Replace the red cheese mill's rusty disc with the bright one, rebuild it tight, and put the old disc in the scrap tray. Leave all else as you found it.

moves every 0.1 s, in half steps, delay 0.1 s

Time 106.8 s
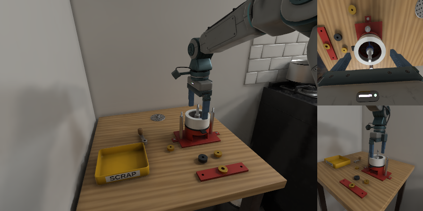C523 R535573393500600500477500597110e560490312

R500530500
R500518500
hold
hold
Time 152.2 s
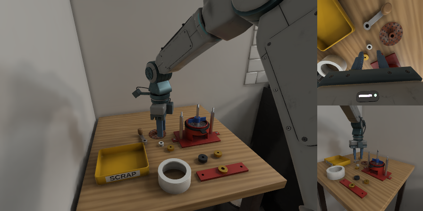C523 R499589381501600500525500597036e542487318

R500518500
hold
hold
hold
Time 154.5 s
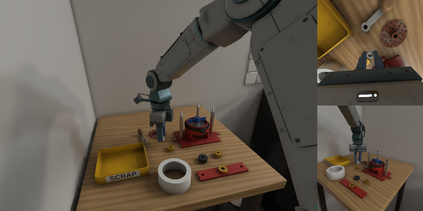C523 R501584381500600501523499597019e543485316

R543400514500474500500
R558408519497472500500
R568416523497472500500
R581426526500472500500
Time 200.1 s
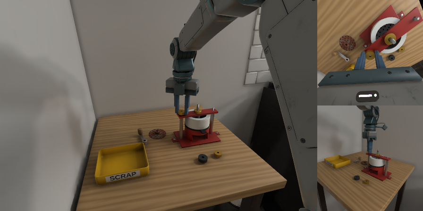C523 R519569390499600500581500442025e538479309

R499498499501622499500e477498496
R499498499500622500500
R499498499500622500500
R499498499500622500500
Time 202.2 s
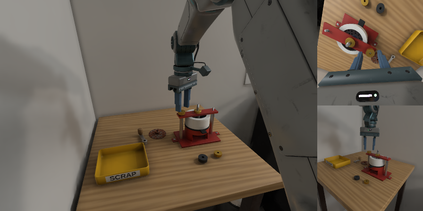C523 R521562388500600500439500421041e530476303

R561496447500408500500
R566508444500402500500
R562522445499400499500
R558534450497400500500
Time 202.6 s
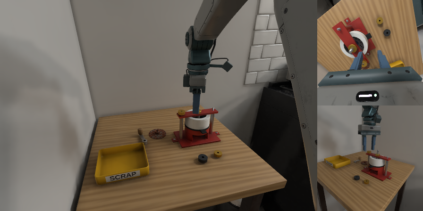C523 R534562377500600501500501400041e538470295

R552546453497402500500
R548558457499402501500
R539566465500400500500e537502503
R531574474500400500500
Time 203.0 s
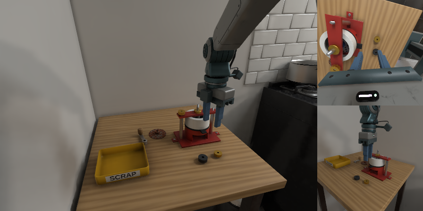C523 R544572368500600500564500423041e545469293

R523576480500402500500
R515576486499402501500
R507564493500410500500
R503546497500428500500
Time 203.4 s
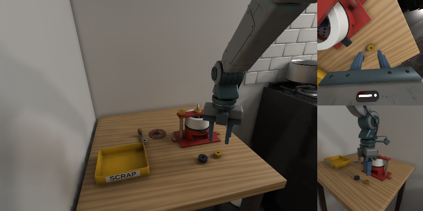C523 R548588365500600500598500482041e552472299

R500524497500452500500
R501508499500478500500
hold
hold
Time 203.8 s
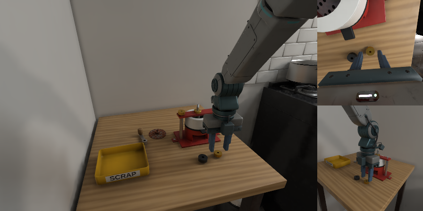C523 R549592364500600500599500511041e554473300

R500512500
R500524500
R500530500
R500524500
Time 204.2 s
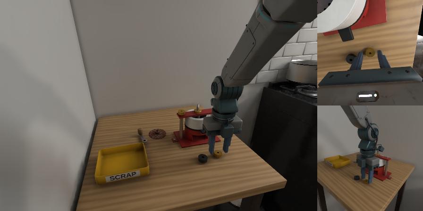C523 R549596364500600500599500511041e554475302

hold
R499504501
hold
R500500500500500500477
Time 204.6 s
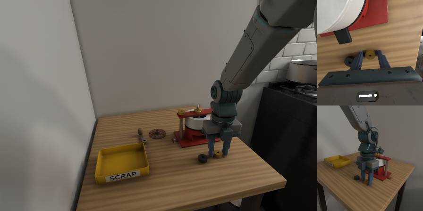C523 R549598364500600500599500511041e554476304

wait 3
R500500500500500500492
hold
hold
R500484500
R500468500500496500500
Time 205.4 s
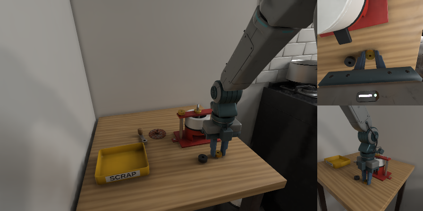C523 R549597364500600500599500511025e554475303

R500452503500478500500
R500448506500456500500
R502444513500432500500
R503442521500414500500
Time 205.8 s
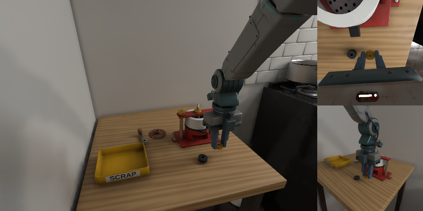C523 R549587366500600500592500538025e555472298

R503442530500404500500
R503446535500402500500
R504450538500402500500e530510505
R504454541499404499500e532514512
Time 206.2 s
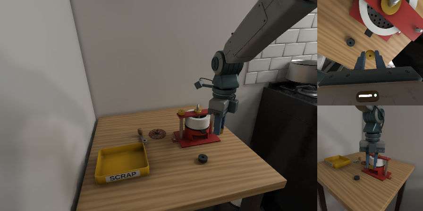C523 R549574373500600500539500592025e560472297

R505456545500404500500
R504458549499402501500
R504462552499402501500
R505466555500402500500
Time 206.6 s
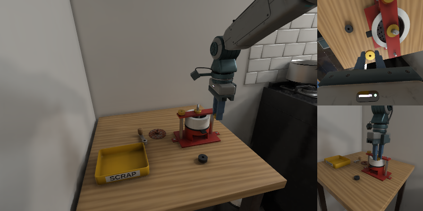C523 R550567382500600499480501598025e566477301

R506470556500402500500
R506476556500402500500
R506486551500404500500
R503496542501406501500
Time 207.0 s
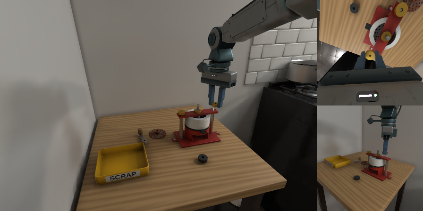C523 R551562393500600499422501563025e571485309

R502504525501420501500
R501510514500438500500
R502506504500466500500
hold
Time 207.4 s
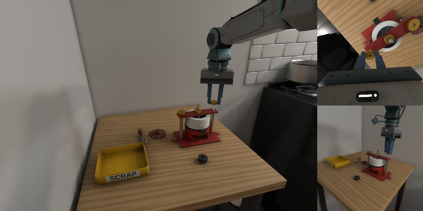C523 R551563397500600500403500523025e574489313

hold
R499500499500500500500
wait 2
R500506500
R500512500
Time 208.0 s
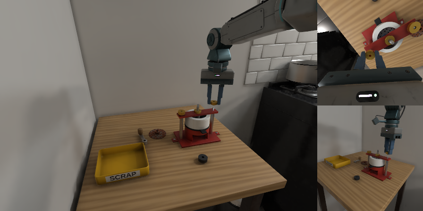C523 R551563397500600500403500523025e574489313

R500518500
R500518500
R500512500
hold
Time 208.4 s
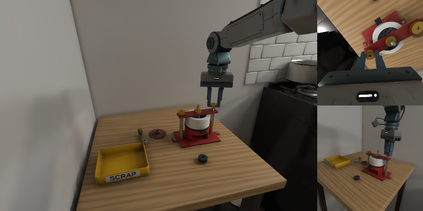C523 R551567397500600500403500523025e574490313

hold
R500506500
R500510500500506500500
R499510499500542500500
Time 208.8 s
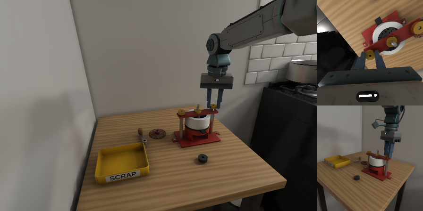C523 R551568397500600500404500527025e574490314

R497504500501582499500
R499502501501610499500e477488499
R499502501501618499500
R500502500500622500500
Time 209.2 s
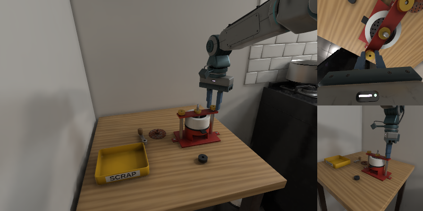C523 R551568397500600500440500580025e570488313

R500502500501622499500
R500502500501622499500
R500502500500620500500
R500502500500620500500
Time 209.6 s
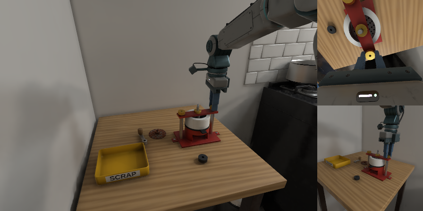C523 R551568397500600500521500598025e563485313

R500502500501622499500
R500502500500622500500
R500502500500622500500
R500502500499622499500
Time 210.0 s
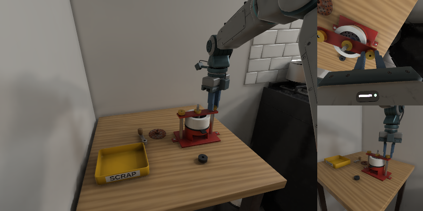C523 R551568397500600500588500548025e557484313

R501502499500622500500
R501502499501620499500e477496501
R501502499499620499500
R501502499500622500500
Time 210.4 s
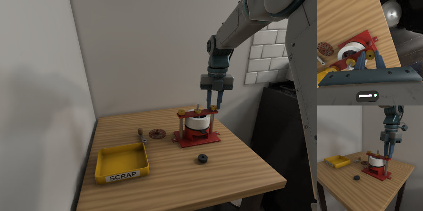C523 R551568397500600500594500465025e552483313

R500502500500622497500
R500502500499622499500
R500502500500622500500
R500502500501620499500
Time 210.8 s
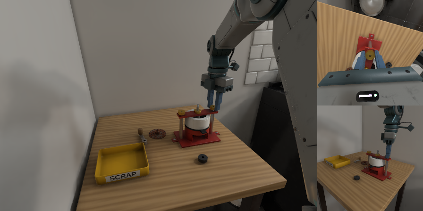C523 R552568397500600500534500406025e546483313

R500502500500620500500
R499502499500622500500
R499502499501622499500
R499500499500616500500
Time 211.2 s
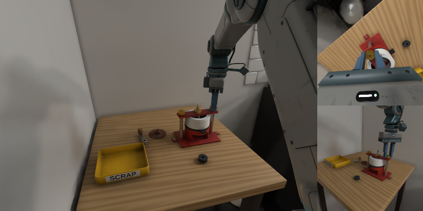C523 R552568397500600500451500413025e539483314

R499500499500604500500
R500500500500568500500
R500500500500528500510
hold
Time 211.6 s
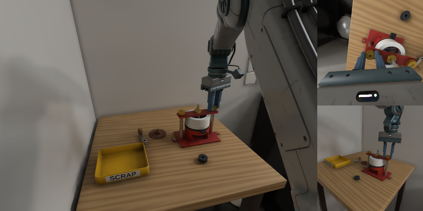C523 R551568397500600500415500447027e536484314

hold
hold
R500500500499492499500
R500500500500452500500e517498499
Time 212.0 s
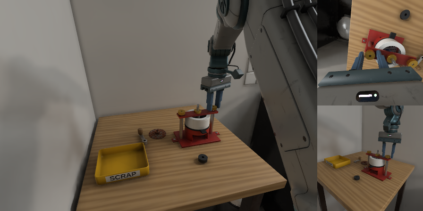C523 R551568397500600500418500443035e536484314

R500500500500410500500
R503500500500386500500
R500500500500380500500
R499500501499378501500
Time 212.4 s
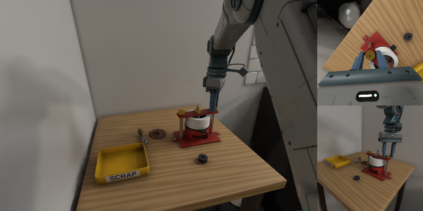C523 R551569397500600500473500404035e541483314

R500498500499378501500
R500500500499378501500
R500500500500378500500
R500500500500378500500
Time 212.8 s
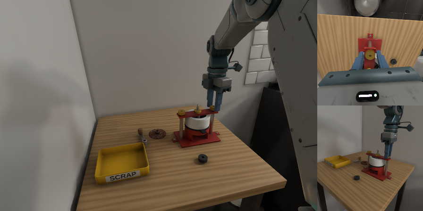C523 R551568397500600500555500417035e547483313

R500500500500380500500e534500498
R500500500499380501500
R501500499499378501500
R499500499499378501500
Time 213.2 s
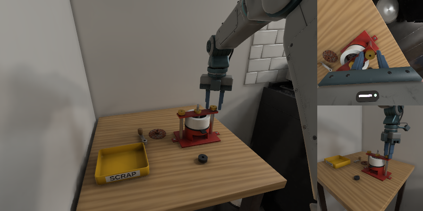C523 R552568397500600500599500488035e553483313

R499500499500380500500
R500500500500380500500
R500500500500378500500
R499500501499378501500
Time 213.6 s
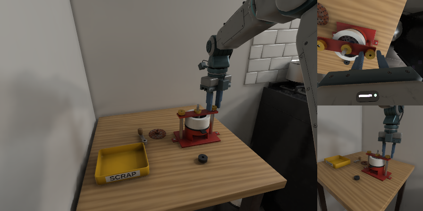C523 R551568397500600500574500567035e559484313

R500500500500378500500
R500500500500380500500
R499500499500380500500e536512502
R500500500499380501500
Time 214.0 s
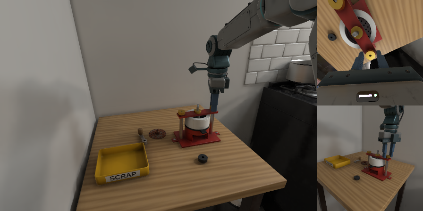C523 R551568397500600500498500600035e565486313

R501500501499388501500
R500498500500426500500
hold
hold
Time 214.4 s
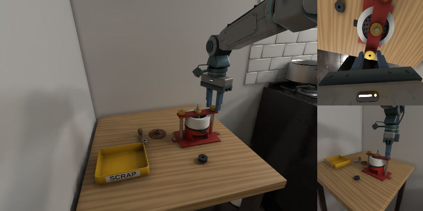C523 R551568397500600500447500585035e569488313

hold
R500502500500500500482
R500500500
hold
